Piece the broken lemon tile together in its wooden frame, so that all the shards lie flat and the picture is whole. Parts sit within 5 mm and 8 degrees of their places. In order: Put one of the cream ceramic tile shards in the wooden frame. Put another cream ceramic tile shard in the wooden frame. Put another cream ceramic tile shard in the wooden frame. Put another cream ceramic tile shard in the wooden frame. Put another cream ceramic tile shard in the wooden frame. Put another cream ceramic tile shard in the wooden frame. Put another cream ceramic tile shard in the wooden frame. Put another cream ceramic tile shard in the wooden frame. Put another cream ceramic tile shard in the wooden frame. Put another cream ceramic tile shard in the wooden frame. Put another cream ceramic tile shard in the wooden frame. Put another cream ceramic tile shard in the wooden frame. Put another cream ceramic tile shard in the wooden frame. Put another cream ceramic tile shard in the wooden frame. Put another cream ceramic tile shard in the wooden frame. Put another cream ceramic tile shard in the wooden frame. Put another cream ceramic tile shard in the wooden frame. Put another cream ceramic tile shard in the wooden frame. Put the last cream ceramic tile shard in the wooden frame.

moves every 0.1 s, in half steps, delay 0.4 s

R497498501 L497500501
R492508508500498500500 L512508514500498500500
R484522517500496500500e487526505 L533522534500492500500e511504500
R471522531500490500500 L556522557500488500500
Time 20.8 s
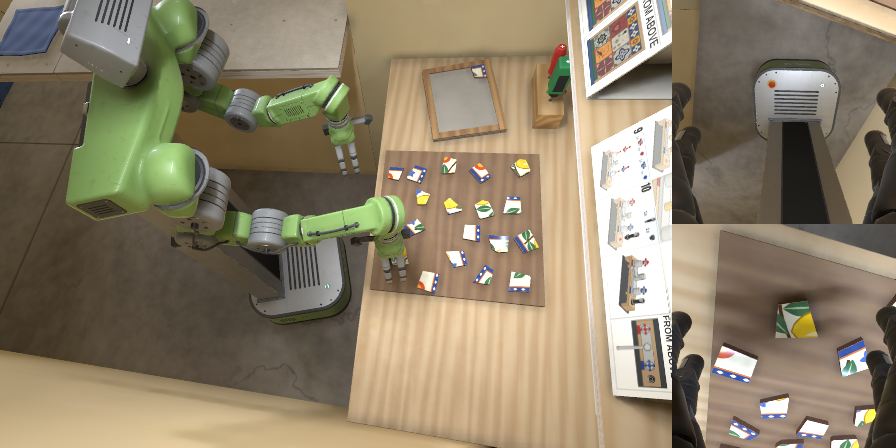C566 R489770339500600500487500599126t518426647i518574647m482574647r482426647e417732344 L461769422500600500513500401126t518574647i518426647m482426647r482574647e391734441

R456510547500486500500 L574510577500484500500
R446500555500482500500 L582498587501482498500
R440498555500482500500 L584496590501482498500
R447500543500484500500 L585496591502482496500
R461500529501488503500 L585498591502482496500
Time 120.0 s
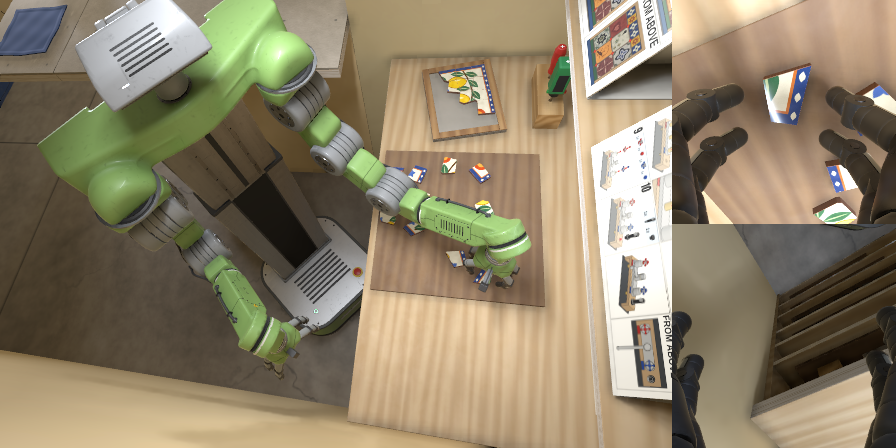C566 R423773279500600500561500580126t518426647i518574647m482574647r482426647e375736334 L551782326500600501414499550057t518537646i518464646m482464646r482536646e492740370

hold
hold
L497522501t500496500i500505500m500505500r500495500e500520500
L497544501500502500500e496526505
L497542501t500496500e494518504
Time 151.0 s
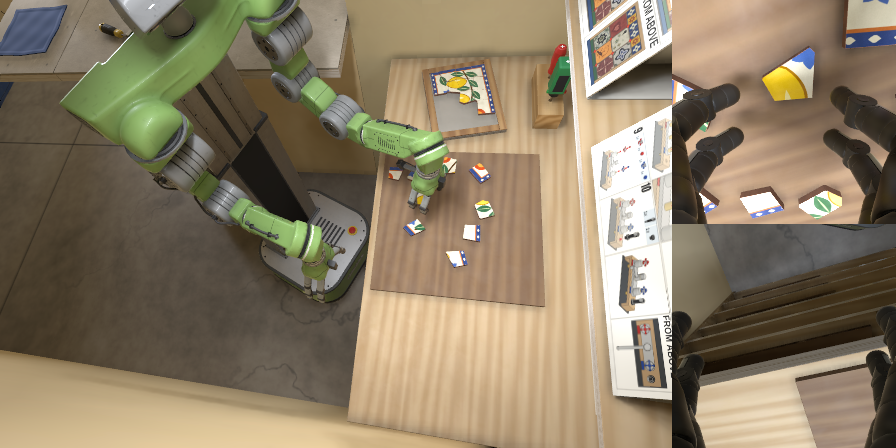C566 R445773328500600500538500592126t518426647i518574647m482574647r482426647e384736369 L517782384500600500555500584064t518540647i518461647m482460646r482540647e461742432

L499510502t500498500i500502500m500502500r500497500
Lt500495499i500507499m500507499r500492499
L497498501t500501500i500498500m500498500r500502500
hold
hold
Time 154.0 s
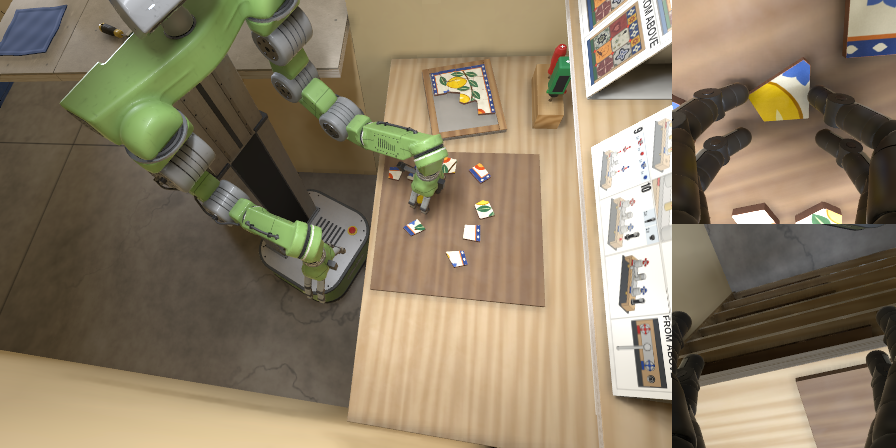C566 R445773328500600500538500592126t518426647i518574647m482574647r482426647e384736369 L518785388501600500554500584041t518524647i518467648m482467646r482533646e460745434

L544500616507490499500
L545498615507490499500
L545500615506490496500
L544498616506490496500
L542498616506490496500
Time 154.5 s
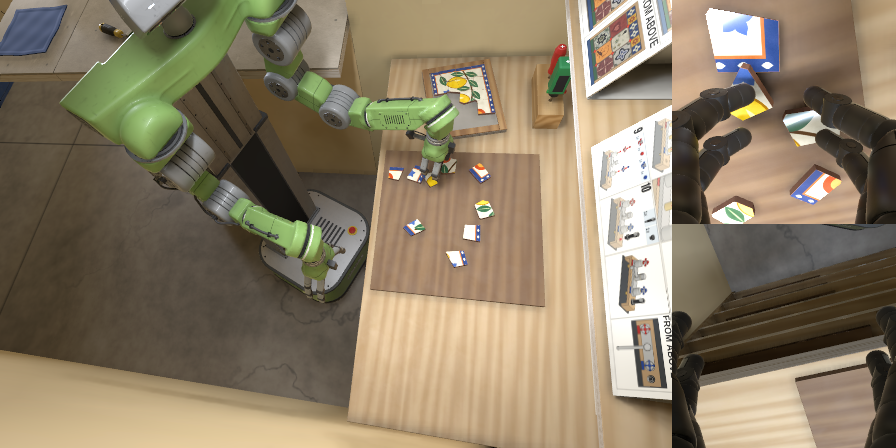C566 R445773328500600500538500592126t518426647i518574647m482574647r482426647e384736369 L527782413501600503547497588035t518522646i518472647m482467646r482533646e460743441

L542500616508490497500
L543500614508490497500
L542498611506490496500
L539500603506490496500
L530504582506492496500
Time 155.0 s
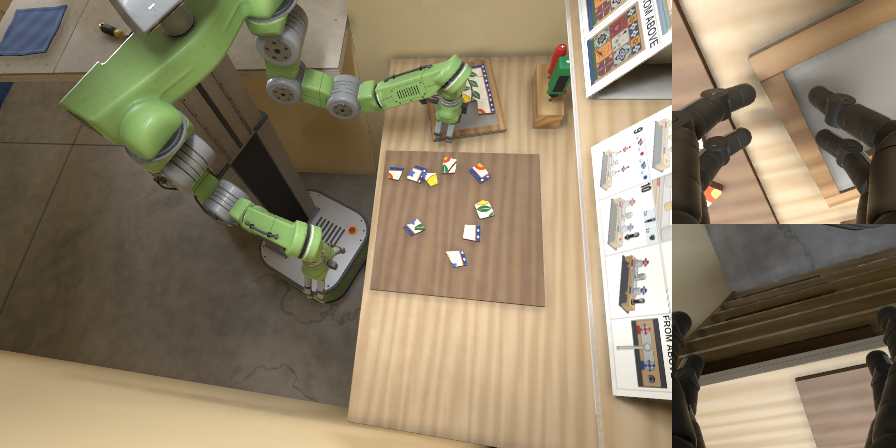C566 R445773328500600500538500592126t518426647i518574647m482574647r482426647e384736369 L539782444503600507539492592037t518524647i518472647m482467646r482533646e464742449

L521510557503496497500
L511506531
Le495484502
Le496486500
L496498498501498498500
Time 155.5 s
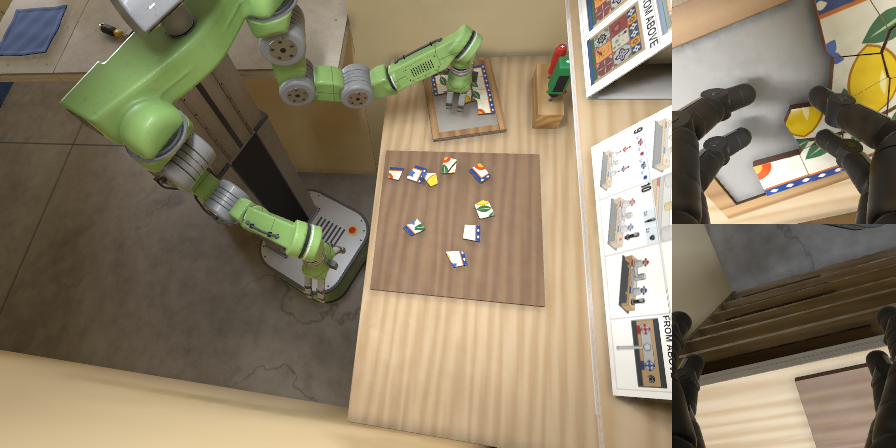C566 R445773328500600500538500592126t518426647i518574647m482574647r482426647e384736369 L550784472504599512531488594037t518524647i518472647m482467646r482533646e473741458

hold
hold
L498484499t500506500i500497499m500502500r500497500
L495472496t500512500i500492499m500497500r500503500
L486478472498498504500t500514500i500489499m500494500r500506500
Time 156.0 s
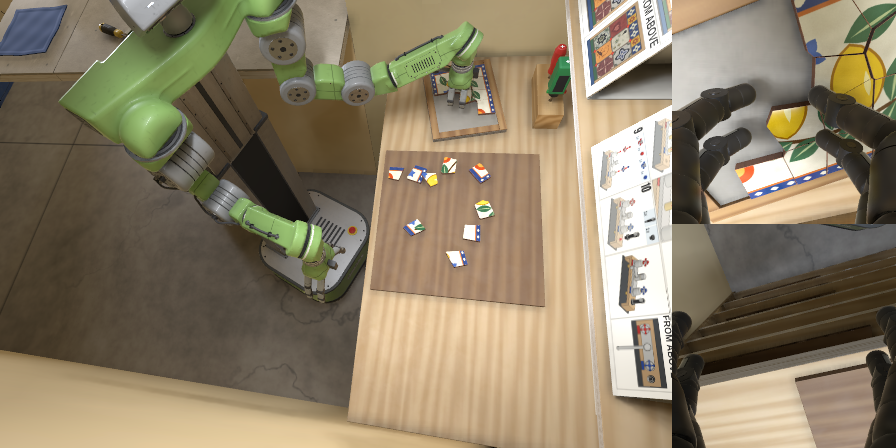C566 R445773328500600500538500592126t518426647i518574647m482574647r482426647e384735369 L550784473504599512530487594037t518524647i518472647m482467646r482533646e473740458

L473490445494496508500i500491500
L462498416490494513500
L454498398489492515500
L450498392488492517500
L448498391488492519500
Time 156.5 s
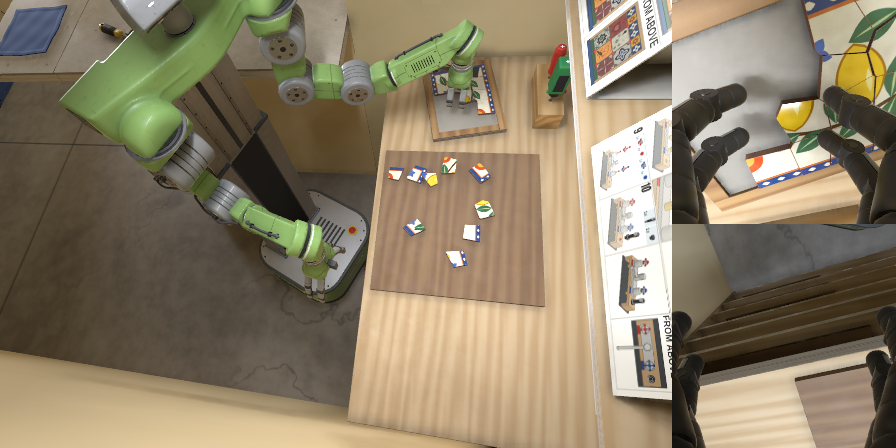C566 R445773328500600500538500592126t518426647i518574647m482574647r482426647e384736369 L548780469503599512529488595057t518537647i518464646m482464646r482536646e472738457

L450500392488492519500
L450500392488490519500
L449498389488490519500
L450500392490492518500
L453500395490492518500
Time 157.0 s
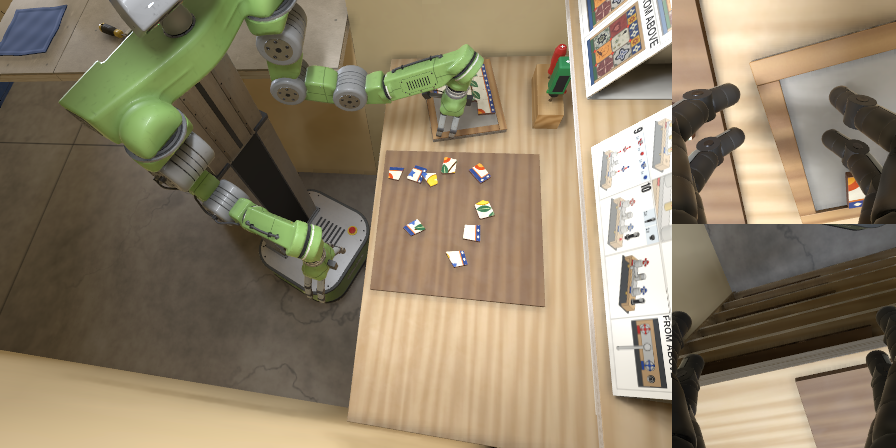C566 R445773328500600500538500592126t518426647i518574647m482574647r482426647e384736369 L536780441488599502523501597063t518539647i518461647m482461646r482539646e469735450

L455498402488492517500
L463498423490494513500
L473500445493496510500
L486498472
L495498491
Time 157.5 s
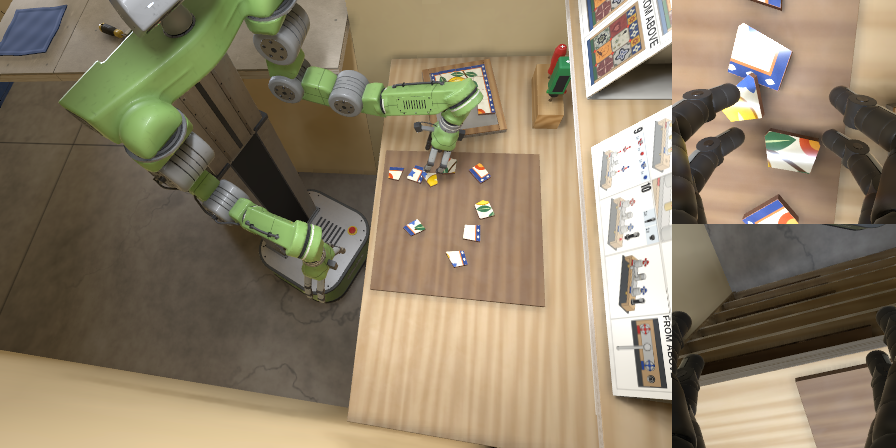C566 R445773328500600500538500592126t518426647i518574647m482574647r482426647e384736369 L523780412473596492514512598063t518539647i518461647m482461646r482539646e468732443

hold
hold
L495512502
L493524501
L496524500
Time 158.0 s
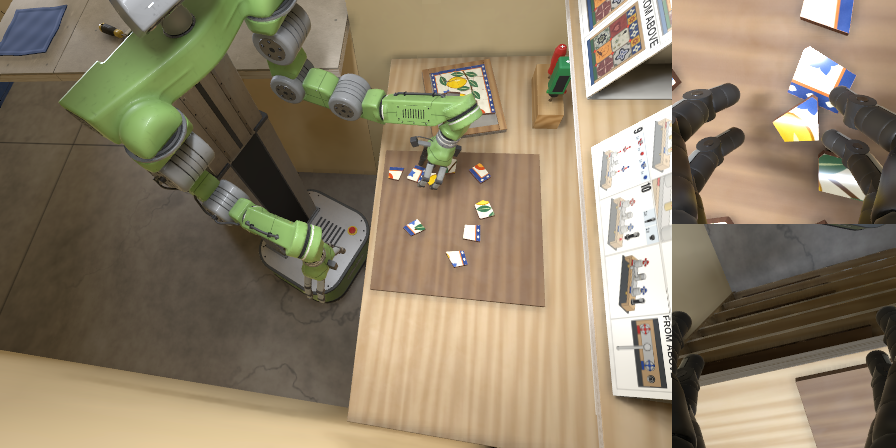C566 R445773328500600500538500592126t518426647i518574647m482574647r482426647e384736369 L519780401467594488511517598063t518539647i518461647m482461646r482539646e469731439

L497518501
L497514501
L498510499
L499504493
L498500488
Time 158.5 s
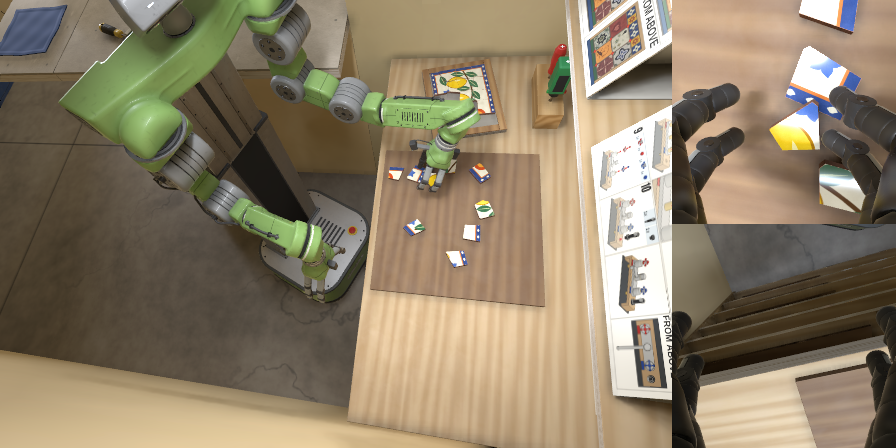C566 R445773328500600500538500592126t518426647i518574647m482574647r482426647e384736369 L518785401467594487511517598063t518539647i518461647m482461646r482539646e468735440

L497498481
L497498477
L496498474
L493498475
L491498475
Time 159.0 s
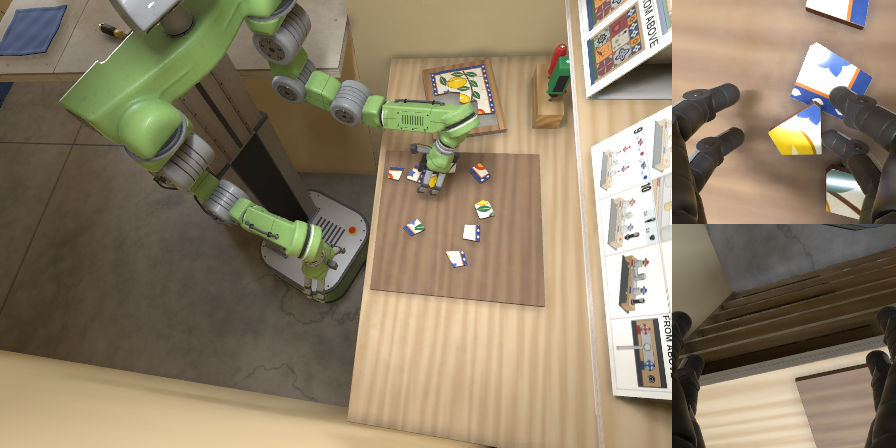C566 R445773328500600500538500592126t518426647i518574647m482574647r482426647e384736369 L518787399467594487511517598063t518539647i518461647m482461646r482539646e468737439

L490498476
L491498481
L493498486
L498494495
L499486502
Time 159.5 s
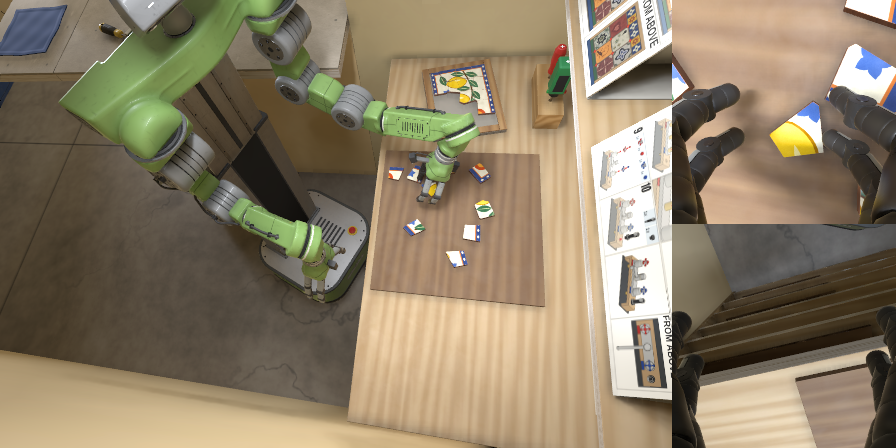C566 R445773328500600500538500592126t518426647i518574647m482574647r482426647e384736369 L517787392467594487511517598063t518539647i518461647m482461646r482539646e469738436

L499470502
L498462499
L502472501503496493500
L510488502508494486500
L516496503511492479500
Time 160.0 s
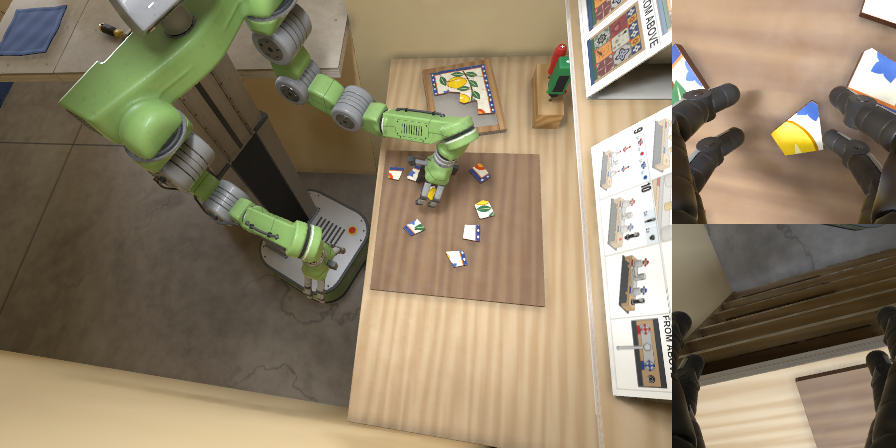C566 R445773328500600500538500592126t518426647i518574647m482574647r482426647e384736369 L516785390468594487511517598063t518539647i518461647m482461646r482539646e469738435

L518500503512490472500
L520500504513490471500
L518500503511490474500
L514506504509492480500
L510512502506494485500
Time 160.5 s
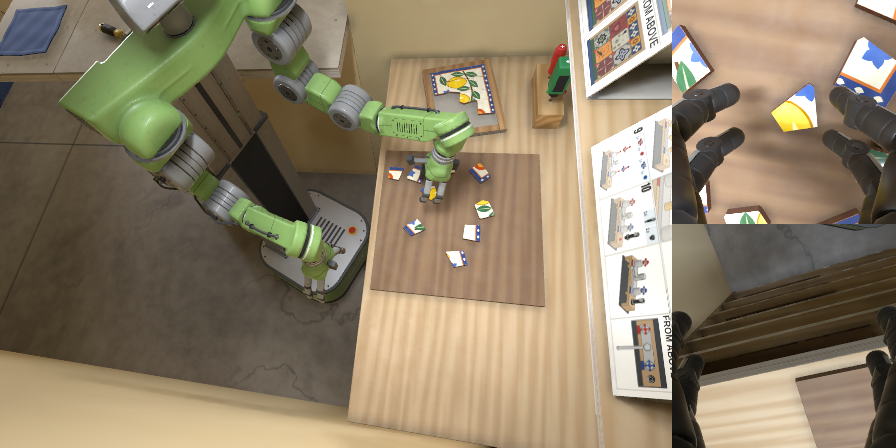C566 R445773328500600500538500592126t518426647i518574647m482574647r482426647e384736369 L519780390480598492507510599063t518539647i518461647m482461646r482539646e468736434

L506508502504496491500
hold
hold
hold
L497522501500498500500t500497500i500503500m500503500r500497500
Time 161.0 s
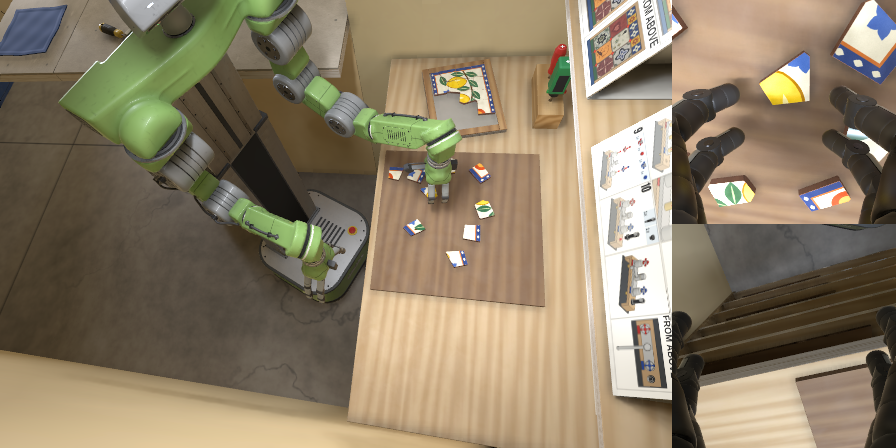C566 R445773328500600500538500592126t518426647i518574647m482574647r482426647e384736369 L524782391499600500501500600063t518539647i518461647m482461646r482539646e464742433

L497544501500494500500t500495500i500505500m500505500r500495500
L498540499t500495500
L500524500i500504500m500504500r500496500
L499510502t500494499i500509499m500509499r500491499
Lt500498500i500502500m500502500r500498500
Lt500501500i500499500m500499500r500501500
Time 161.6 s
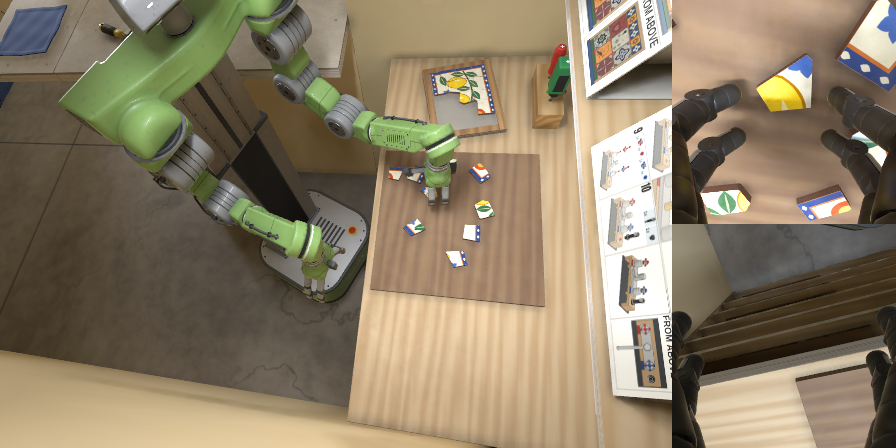C566 R445773328500600500538500592126t518426647i518574647m482574647r482426647e384736369 L524788391500600500498500600056t518536647i518464647m482464646r482536646e463746434

L497500501m500496501
Lt500494500i500504500
Lt500494500i500503500
Lt500494500
Lt500494500i500500501
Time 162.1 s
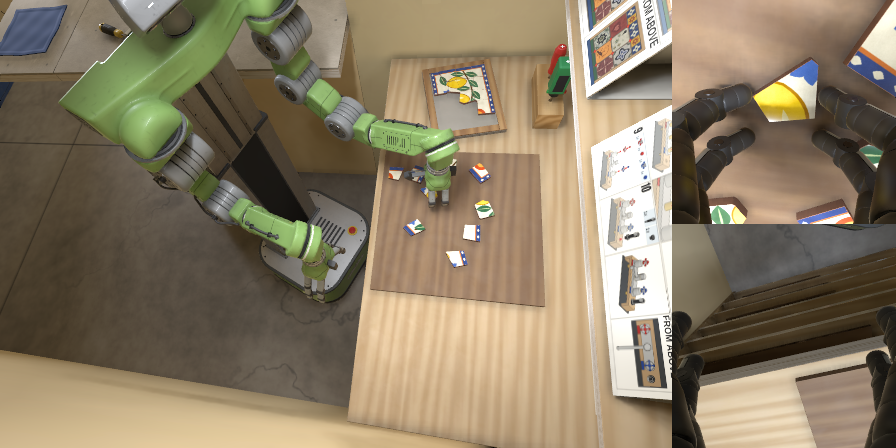C566 R445773328500600500538500592126t518426647i518574647m482574647r482426647e384736369 L524790391500600500498500600048t518532646i518468646m482469646r482531646e463747434

hold
Lt500494500i500501500
Lt500493499i500502500
Lt500493499
hold
hold
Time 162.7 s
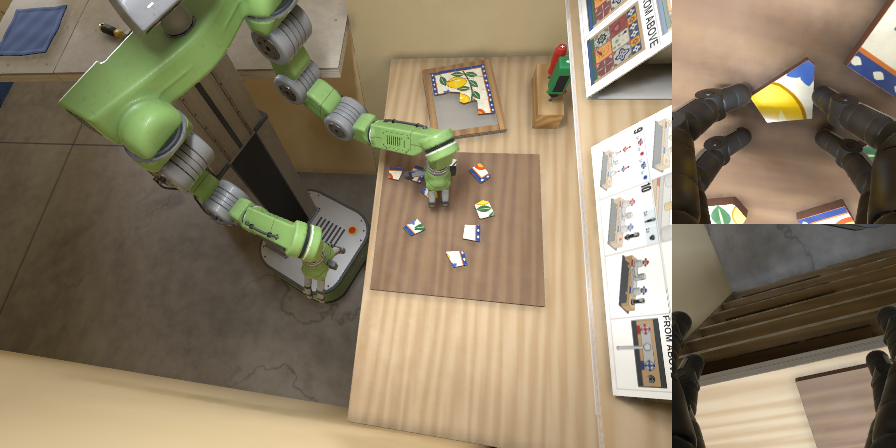C566 R445773328500600500538500592126t518426647i518574647m482574647r482426647e384736369 L524790391500600500498500600042t518526647i518468647m482466647r482533646e463747434

Lt500500499i500502500
Lt500501500i500501500
Lt500501500i500499500m500499500r500501500
Lt500501500i500498500m500498500r500502500
Lt500502500i500497500m500497500r500503500
Lt500503500i500496500m500496500r500504500
Lt500509500i500494500r500504500
Lt500510499m500499500r500501500
Lt500509499i500495500m500501500r500499500
Lt500503499m500502500r500497500
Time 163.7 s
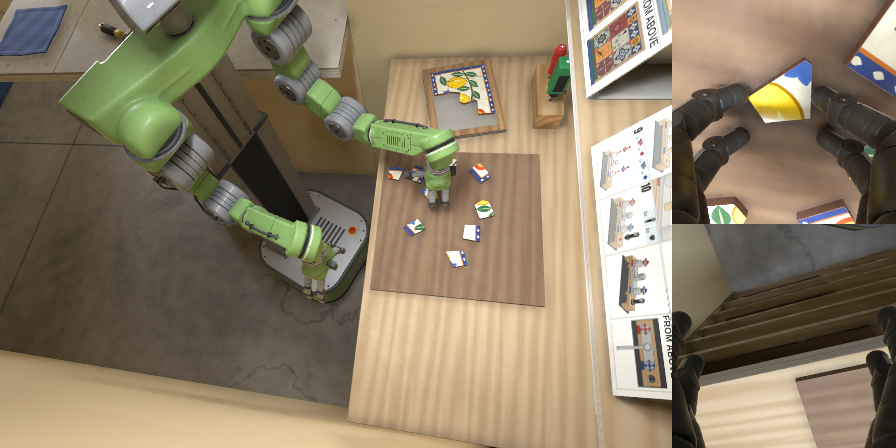C566 R445773328500600500538500592126t518426647i518574647m482574647r482426647e384736369 L524790391500600500498500600044t518526647i518466647m482465647r482535646e463747434

Lt500498500i500497500
L499498502m500503500
L500496500i500499500
L502496496i500502500
L502498494i500504500
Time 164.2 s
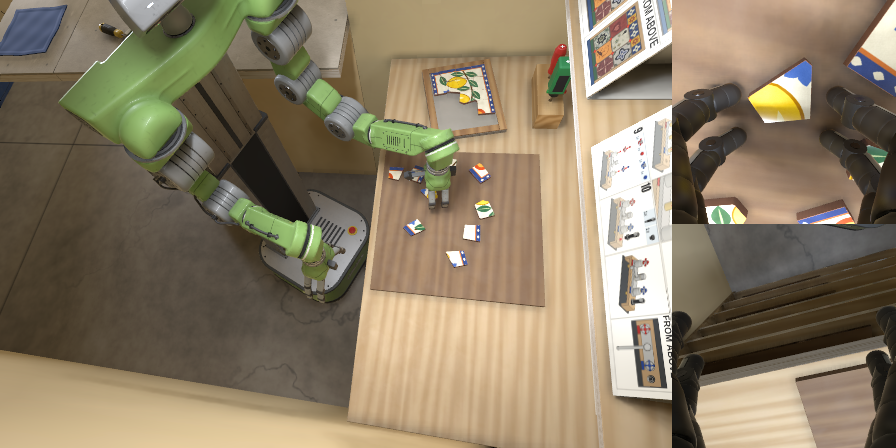C566 R445773328500600500538500592126t518426647i518574647m482574647r482426647e384736369 L524790391500600500498500600060t518536646i518460647m482463647r482535646e463747434

L501502498i500506500
hold
hold
Lt500494500i500498500
Li500504500
Lt500494500
